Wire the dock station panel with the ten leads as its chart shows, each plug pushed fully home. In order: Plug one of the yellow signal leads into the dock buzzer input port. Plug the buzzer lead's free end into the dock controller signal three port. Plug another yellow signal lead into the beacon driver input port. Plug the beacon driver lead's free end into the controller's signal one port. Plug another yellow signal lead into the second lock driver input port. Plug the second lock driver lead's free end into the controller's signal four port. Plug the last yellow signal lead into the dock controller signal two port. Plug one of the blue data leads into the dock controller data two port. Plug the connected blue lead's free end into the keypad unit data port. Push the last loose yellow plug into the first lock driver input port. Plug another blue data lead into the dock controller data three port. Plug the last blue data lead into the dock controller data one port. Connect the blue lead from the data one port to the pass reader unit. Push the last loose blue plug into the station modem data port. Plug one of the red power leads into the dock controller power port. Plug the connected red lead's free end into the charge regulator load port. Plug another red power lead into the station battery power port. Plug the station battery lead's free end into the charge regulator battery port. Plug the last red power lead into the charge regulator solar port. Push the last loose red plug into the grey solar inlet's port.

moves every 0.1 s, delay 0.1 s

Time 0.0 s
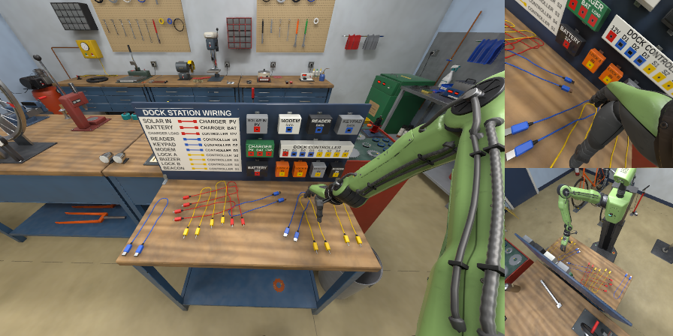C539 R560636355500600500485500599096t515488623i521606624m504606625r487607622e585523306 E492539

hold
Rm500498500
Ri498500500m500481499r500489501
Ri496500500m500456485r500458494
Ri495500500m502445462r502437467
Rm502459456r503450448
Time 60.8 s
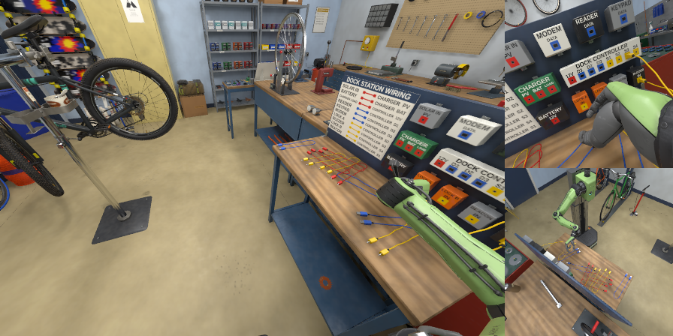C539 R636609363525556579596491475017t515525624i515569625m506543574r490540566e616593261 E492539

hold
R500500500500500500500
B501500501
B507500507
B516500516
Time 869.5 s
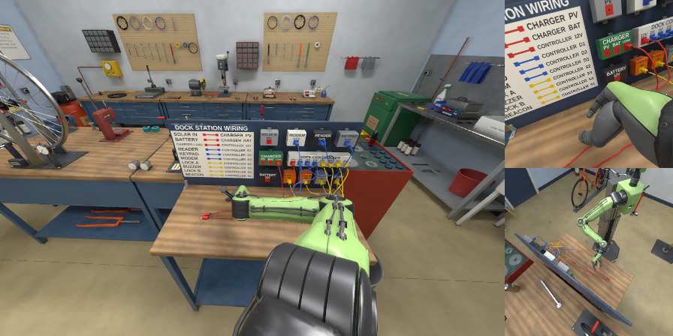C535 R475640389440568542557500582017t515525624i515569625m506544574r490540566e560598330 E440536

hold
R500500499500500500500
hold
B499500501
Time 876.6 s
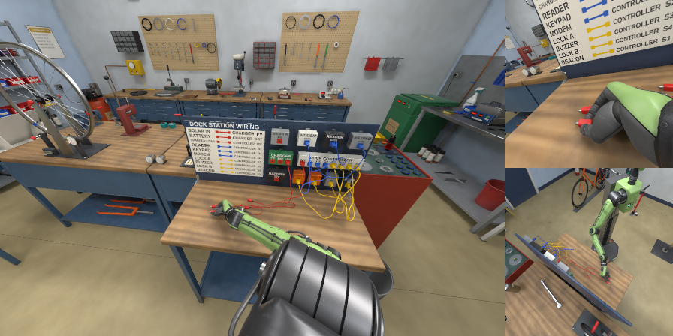C535 R451672395426565515516496599001t517536623i516559624m506545563r490543556e538626316 E440536

R520458509498513497500t500508497i502492497
R531460512497519496500t500511496i502489496
R539467515497523496500t501514495i502486495
R544474517498526496500t501517494i502483494
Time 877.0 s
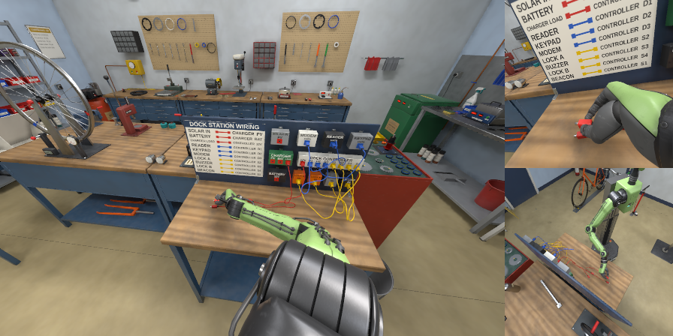C535 R459655399432568526533497594002t517535623i516559624m506545563r490543556e546617323 E440536

R548480517498528496500t502520492i503481492
R550486517499528496500t502523491i504478491
R551491516500528496500t502524490i504477490
R551494515501528497500i504476489
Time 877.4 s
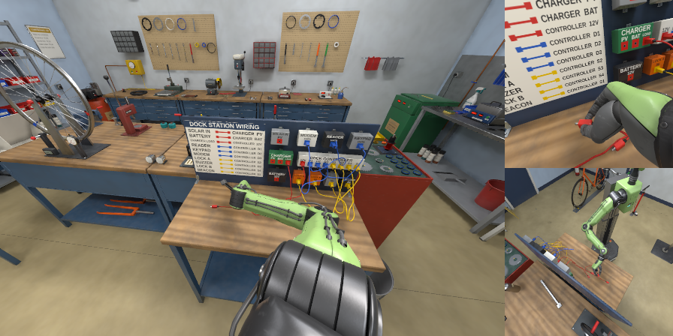C535 R480646407451573548568496574001t517536623i516559624m506545563r490543556e551607329 E440536

R551495513502529499500
R548498512502529501500
R545501510502528502500t504524490
R541504508503528504500
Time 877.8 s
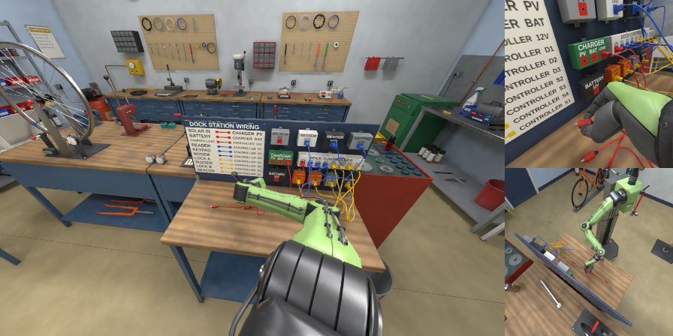C535 R502644414476572565592495539001t516536623i519559625m506545563r490543556e551604332 E440536

R538507507503527505500
R535509506504527506500
R533509506504527507500t504522491i501479490
R530511509504525507500t504520492i501480491
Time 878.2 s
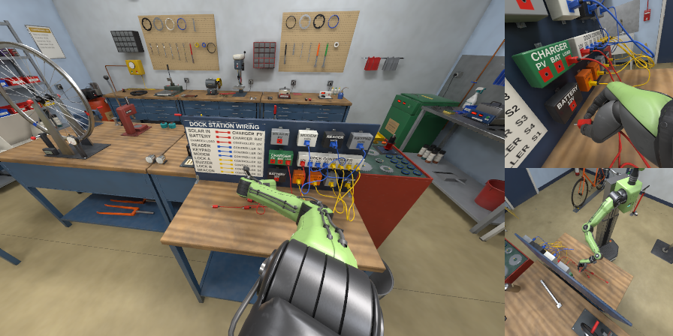C535 R520647418500568573600501499001t516536623i519559625m506545563r490543556e546606332 E440536

R526511513503520507500t504516494i499483493
R517509515501512506500t504519492i498481491
R509506515500504504500t504522491i502479491
R503503510500500502500t502525489i504477490
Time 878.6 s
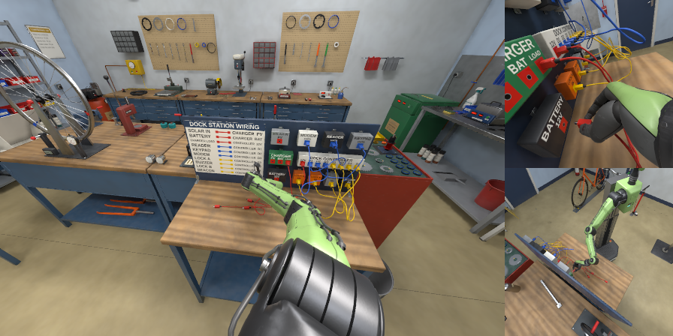C535 R531652423515566574595512470001t519536623i516559624m506545563r490543556e538607335 E440536

hold
Rt501521491i499479490
Rt501513495i501487495
Rt500509497i501491497
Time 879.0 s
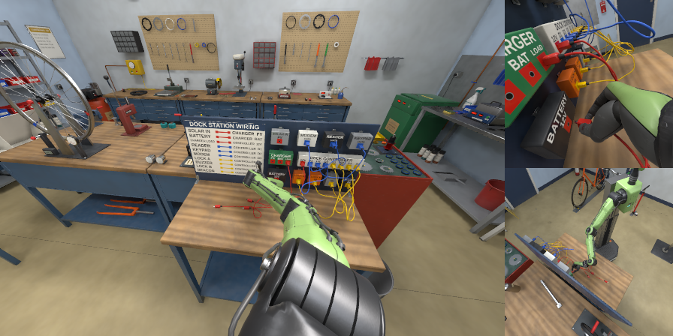C535 R532653426514566574594514470001t520536623i516559624m506545563r490543556e536607336 E440536

hold
R500500500500499499500t499511497i501489497
R500500498500494497500t499512496i502488496
R501499497500490495500t499513496i502487496
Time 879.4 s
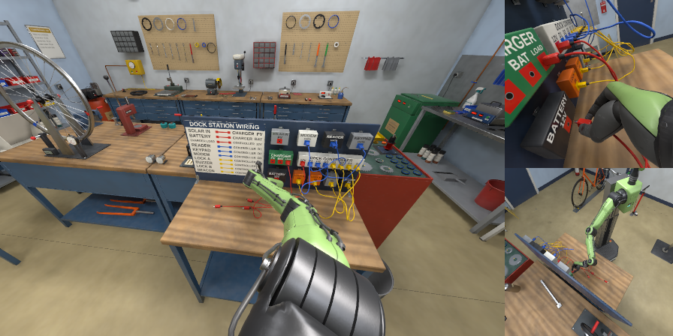C535 R532653426513566574595514471002t520536624i516559625m506545563r490543556e536607336 E440536

R502499499499489494500
R501499501499488495500
R500499502500490496500
R501499502500493497500
